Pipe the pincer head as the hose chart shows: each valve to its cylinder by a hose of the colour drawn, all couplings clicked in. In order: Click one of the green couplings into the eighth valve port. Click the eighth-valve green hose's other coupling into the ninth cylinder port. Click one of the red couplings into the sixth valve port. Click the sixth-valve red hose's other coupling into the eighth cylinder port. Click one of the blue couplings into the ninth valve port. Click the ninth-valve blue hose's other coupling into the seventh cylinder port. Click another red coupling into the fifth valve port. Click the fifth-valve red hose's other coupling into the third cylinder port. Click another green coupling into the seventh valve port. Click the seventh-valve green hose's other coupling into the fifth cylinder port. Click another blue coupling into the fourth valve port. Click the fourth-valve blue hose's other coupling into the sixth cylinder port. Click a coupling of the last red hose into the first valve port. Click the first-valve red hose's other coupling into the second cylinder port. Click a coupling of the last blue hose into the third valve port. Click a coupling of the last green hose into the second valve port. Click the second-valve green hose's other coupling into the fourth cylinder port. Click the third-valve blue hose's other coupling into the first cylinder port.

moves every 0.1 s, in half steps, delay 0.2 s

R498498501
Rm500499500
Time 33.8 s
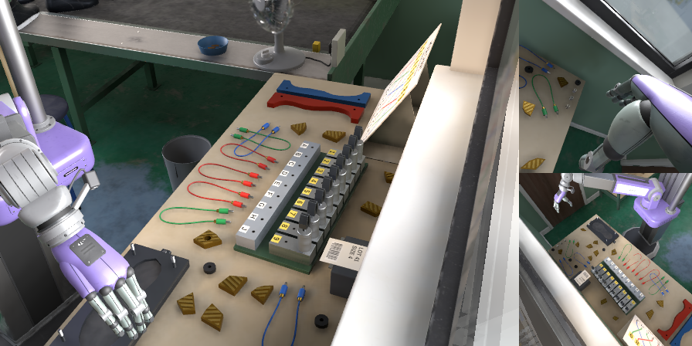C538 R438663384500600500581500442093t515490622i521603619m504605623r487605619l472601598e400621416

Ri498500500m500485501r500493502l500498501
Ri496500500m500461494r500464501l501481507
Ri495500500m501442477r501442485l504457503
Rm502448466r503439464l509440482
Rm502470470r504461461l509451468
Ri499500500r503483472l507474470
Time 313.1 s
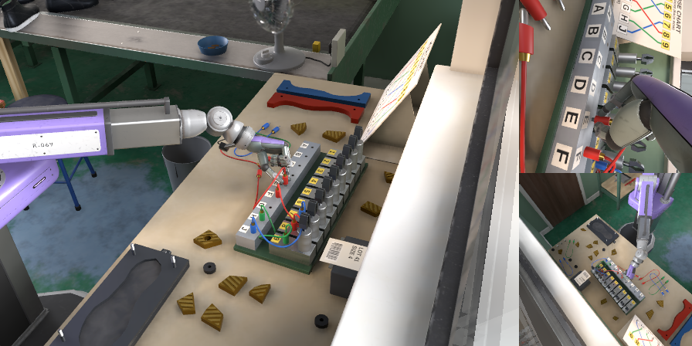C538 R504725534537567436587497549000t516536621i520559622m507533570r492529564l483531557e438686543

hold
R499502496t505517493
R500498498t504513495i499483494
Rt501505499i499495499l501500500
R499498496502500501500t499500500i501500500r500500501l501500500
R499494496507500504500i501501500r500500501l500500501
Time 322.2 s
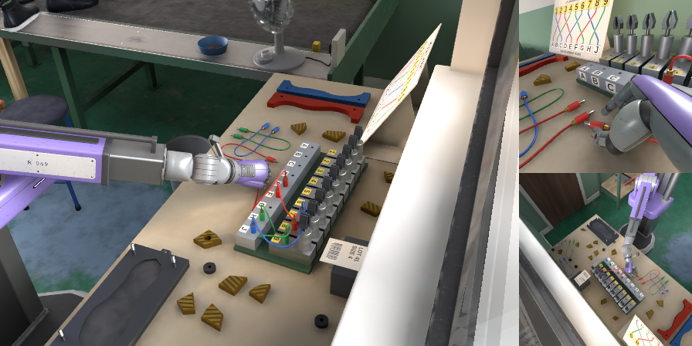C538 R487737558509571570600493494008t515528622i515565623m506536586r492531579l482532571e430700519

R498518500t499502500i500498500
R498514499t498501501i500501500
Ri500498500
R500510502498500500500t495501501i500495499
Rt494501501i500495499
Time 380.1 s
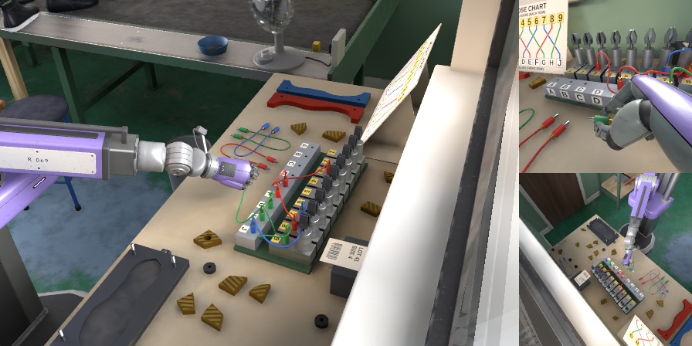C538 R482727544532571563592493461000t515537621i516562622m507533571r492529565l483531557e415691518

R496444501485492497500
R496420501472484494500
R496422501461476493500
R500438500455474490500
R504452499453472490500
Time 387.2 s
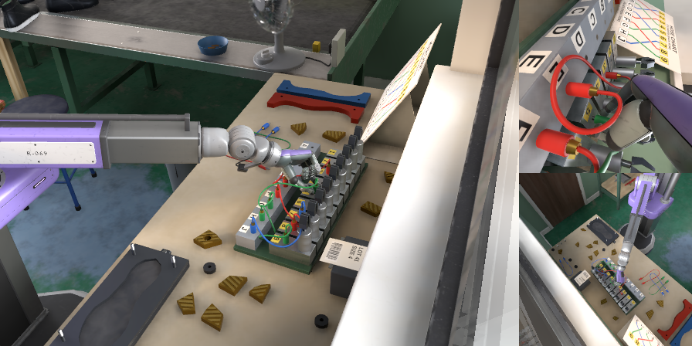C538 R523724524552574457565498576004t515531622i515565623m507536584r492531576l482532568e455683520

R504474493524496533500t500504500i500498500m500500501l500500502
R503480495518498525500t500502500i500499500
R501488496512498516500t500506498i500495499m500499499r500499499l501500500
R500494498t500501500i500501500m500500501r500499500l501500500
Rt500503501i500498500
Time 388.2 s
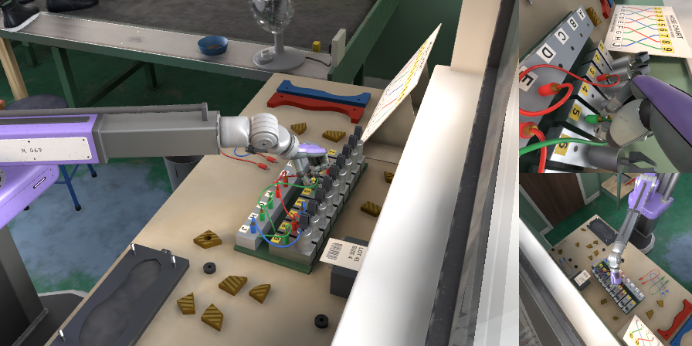C538 R523720523533591473563500577000t515537622i516563622m506537587r491531578l482532570e467672512

Ri500499500
Rt500505498i500497500m500499498r500500499
Rt501510495i501492498m500498496r500499496l501500497
Rt502513494i502488497l502499496
Ri502488497m500498496r500499496
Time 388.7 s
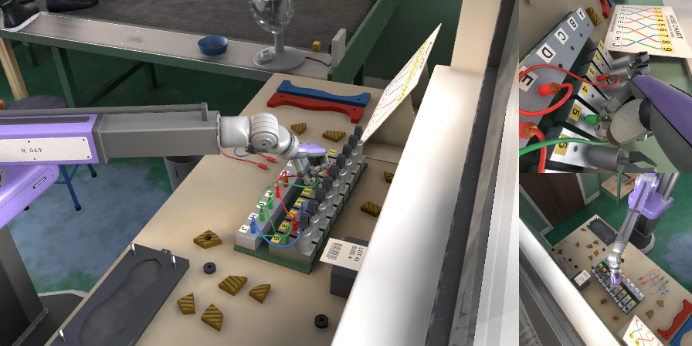C538 R523720523533591473563500577000t515540622i516561622m506537587r491531578l482532570e467672512

Rt501513495i502487497m501498496r500499496l502500496
Rt501514495i502487496m501498496r500499496l501499496
Rt501515494i502486496m501498496r500499496l501499496
Rt501516494m500498496r500499496l501499496
Ri502485495m500498496r500499496
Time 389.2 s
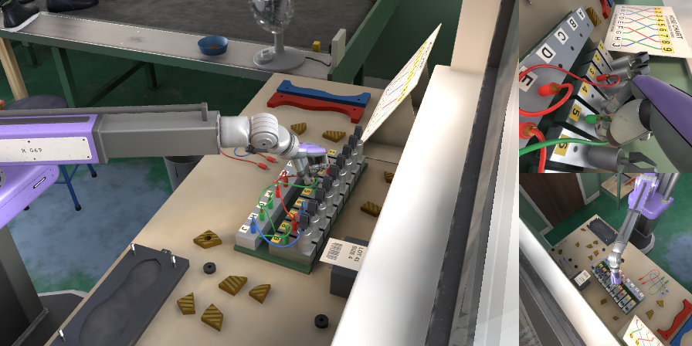C538 R523720523533591473563500577000t516540622i516559622m507535583r491529572l483530562e467672512

R498500499t501518493m500498496r500499496l500500498
R500506500i503485495m500499496r500499496l500501498
R500512500i503484495m500499496r500500496
R500516498t502519491i503482494m500499496l500501499
R497520497m501499496r500500497
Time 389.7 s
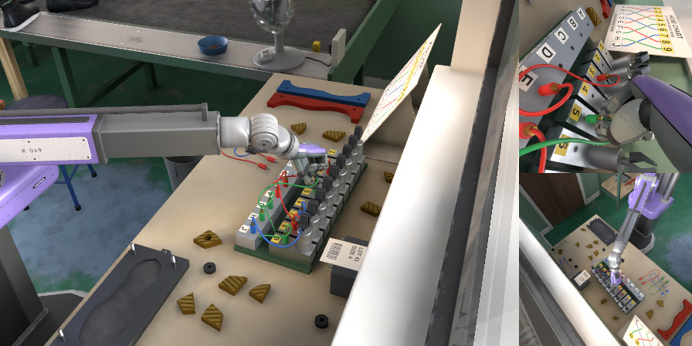C538 R524721523533591473563500577000t514541622i517559622m506535580r492528567l483531558e467673512

R499524494m501499496r500500497
R499524494500500502500m501499496l501500500
R499526494
Rm500499496r500501498
R499520494
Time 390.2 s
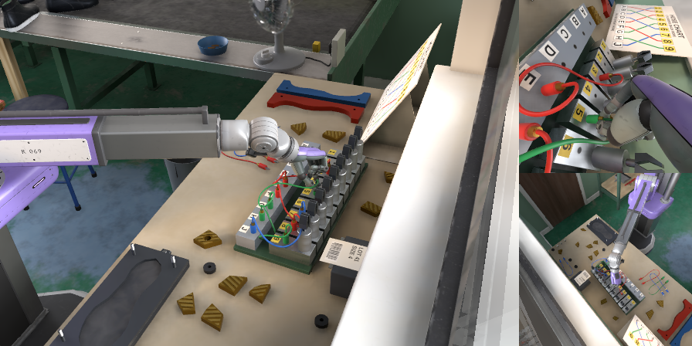C538 R524722523533591474563499577000t514541621i516559622m507535578r492528565l483531557e467675512

Rt504518492m500499496r500501498
Rm500499496
hold
R499518496m500499497
R500510498
R502502500i503482494m500499498l500500501
R502500500t503511495i502488496m500500502r499500502l500500502
R500500498t502497499i500499500m500501510r499501507l500500509
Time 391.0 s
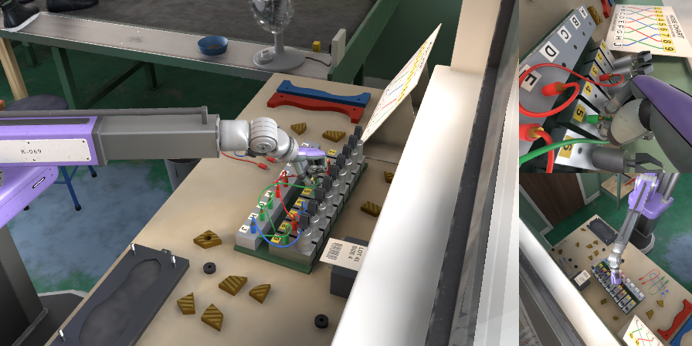C538 R524722523533591474563499577000t514542621i516559622m507533571r492529564l483531556e467674512

R500498498t501488500i499507501m500503513r500500509l499501512
R498492499t501487500i499509501m500502507r500502510l499501510
R489472505t500488501i499509501m499502507
R478450513t500495501i500504501l500501504
R469428517i499500500m500501504r499501502
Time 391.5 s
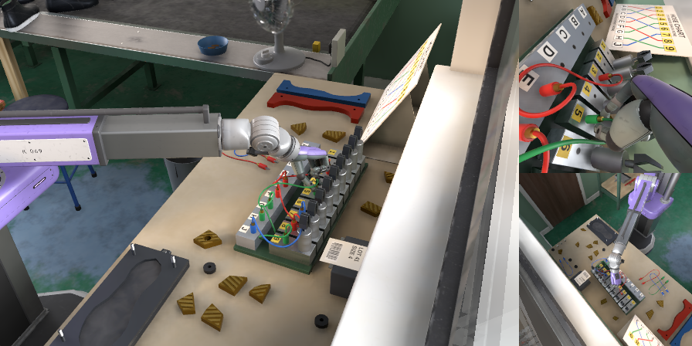C538 R524721523532591473563500577005t515530621i515566623m507535582r492530576l482531568e467672512

R463416517500502500500t500501500i500499500
R453402509504510501500i500499500
R442394497509518502500
R429402467515530505500
R424420438522540505500
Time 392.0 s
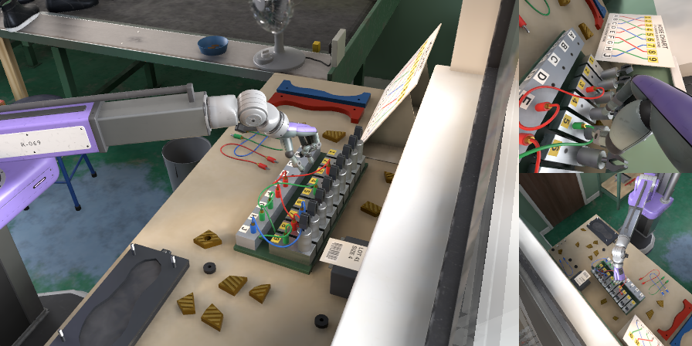C538 R515702527531591474567499575009t515528622i515567623m506536586r491531579l482532570e456654515

R421446407522544505500
R424468392522544505500
R427486381520542506500
R433498378517538504500
R438506373517536504500
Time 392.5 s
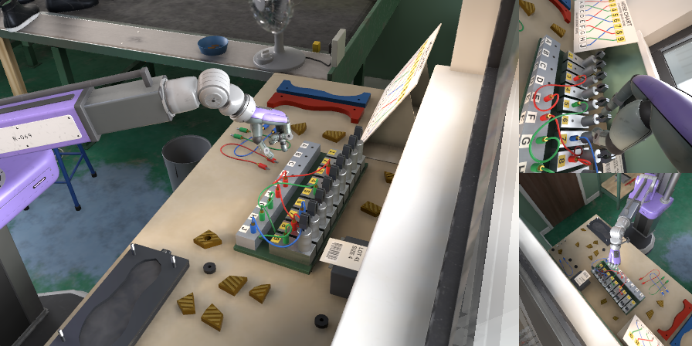C538 R496687508520596482588491547009t515528622i515567623m506536586r491531579l482532570e437644500

R441510370517536504500
R447516369515536505500
R450520366515536505500
R459526366515534505500
R467530366515534505500
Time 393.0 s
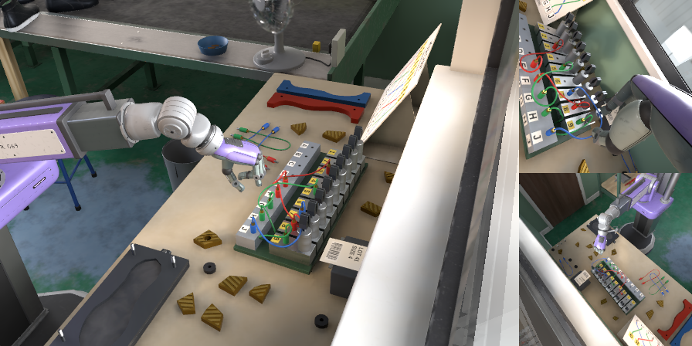C538 R481689477513599492598489517009t515528622i515567623m506536586r491531579l482532570e423647477

R479534363515532505500
R487536365515532505500
R500542367513530503500
R512546368511530504500
R525550371511528504500
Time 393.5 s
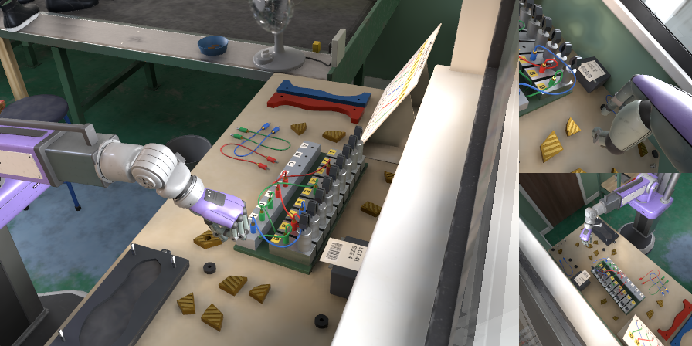C538 R475697445508600504599492487009t515528622i515567623m506536586r491531579l482532570e421654451

R537552374511526504500
R547556382511524502500
R554558389509524502500
R559558402509520502500
R561556416506516501500
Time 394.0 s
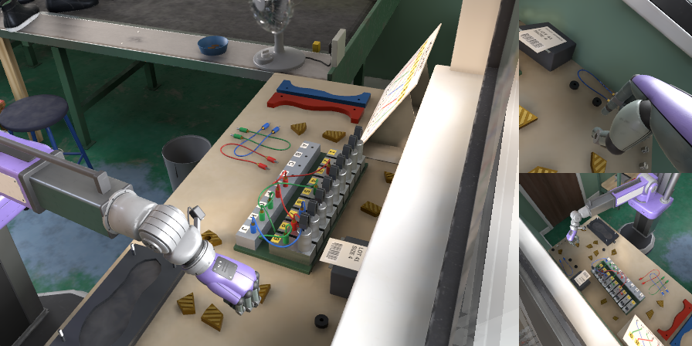C538 R484710414507599513594498465009t515528622i515567623m506536586r491531579l482532570e434664425

R558554433502510500500
R555548446
R548542460
R538534471
R523520484
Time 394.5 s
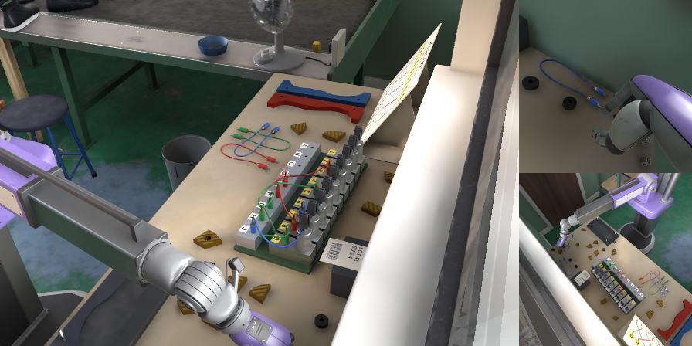C538 R499724396507598516590501456009t515528622i515567623m506536586r491531579l482532570e449675410

hold
hold
hold
R498498500
B501500500
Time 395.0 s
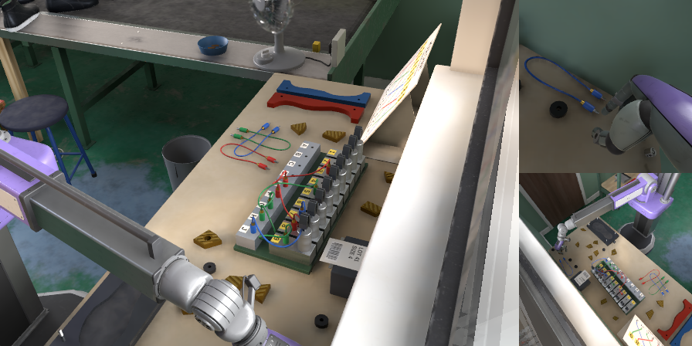C538 R503728393507598516590500456009t515528622i515567623m506536586r491531579l482532570e452677409

B508500500
B519499500
B527499500
B524499500
B513499500
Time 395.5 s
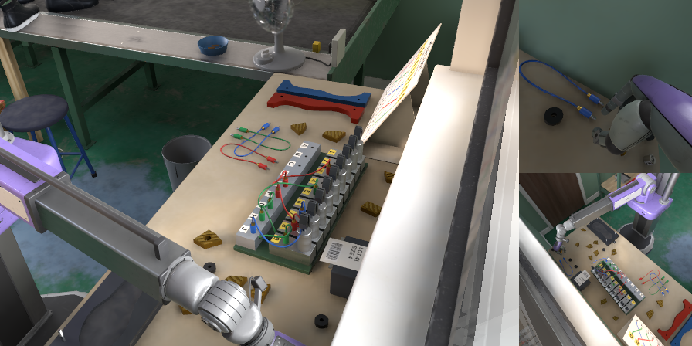C538 R509728390508598516590500456009t515528622i515567623m506536586r491531579l482532570e458678406

hold
hold
hold
hold
hold
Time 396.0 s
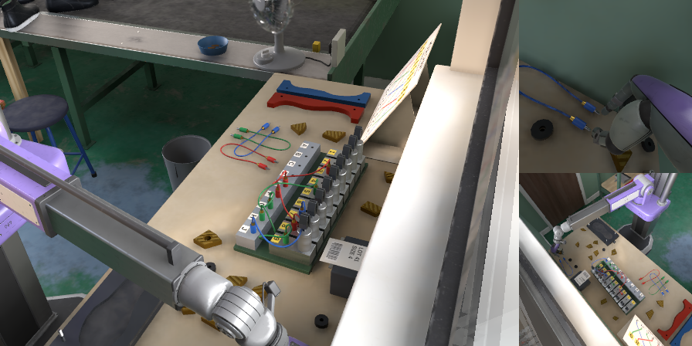C538 R512727389508598516590500456009t515528622i515567623m506536586r491531579l482532570e461677404

R498498500
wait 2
R498516509496508493500
R496534519493514487500
R502540528493512489500
R509534531t500501500i500497500
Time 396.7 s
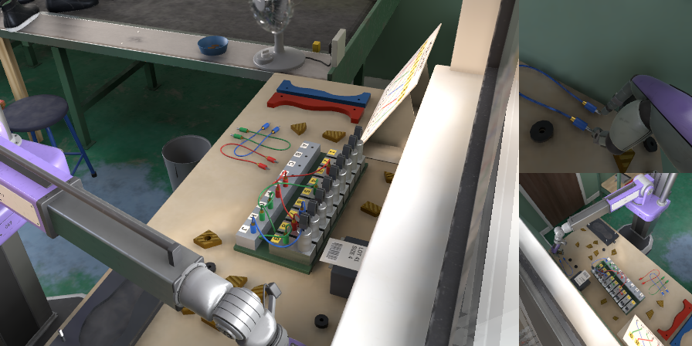C538 R512731390512598513588495452009t515528622i515567623m506536586r491531579l482532570e459682408

R512528524500502498500r500500499
R505524513t501506499i501493499m500500499r500500498l501500499
R501520506t500501500i500499500m500500501r500500499l501500500
R500516502t500501500i500498500
R498514500t500500501i500502500m500500501
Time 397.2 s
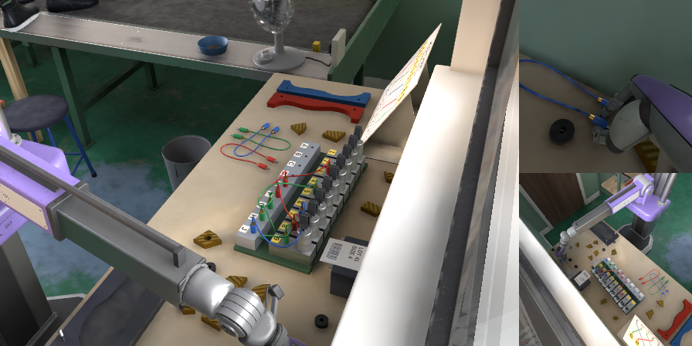C538 R514738395515598512586493450002t516532621i516562622m506536586r491531578l482532570e460689413

Rt499498501i500499500
Rt500501501i501495499
R502512500t499501501i501495499
hold
Rt499500500i500499500m500500499
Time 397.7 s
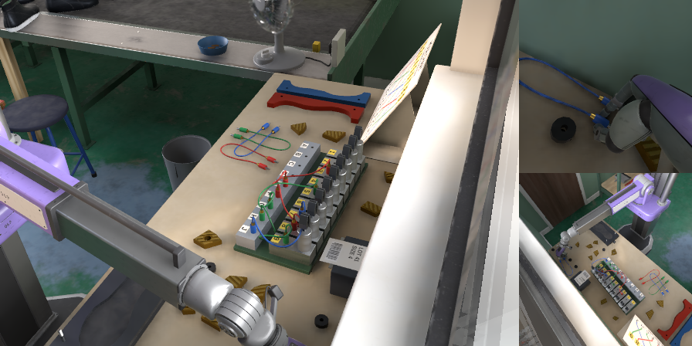C538 R514738395515598512586493450000t516533621i516560622m506536587r491531578l482532570e460689413

Rt500506498i501493498m500499497r500499497l501500498
Rt501512496i502486496m500498496r500499496l501499496
Rt501513496i502486496m500498496l502499496
Rm500498496r500499496l502500496
R502508500t501514496i502486496m500498496r500499496l502500496
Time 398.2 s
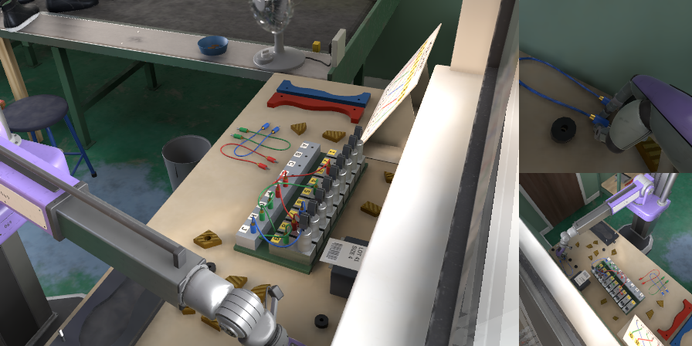C538 R514739395515598512586493450000t516534620i516558621m507534583r491531575l483531566e460689413

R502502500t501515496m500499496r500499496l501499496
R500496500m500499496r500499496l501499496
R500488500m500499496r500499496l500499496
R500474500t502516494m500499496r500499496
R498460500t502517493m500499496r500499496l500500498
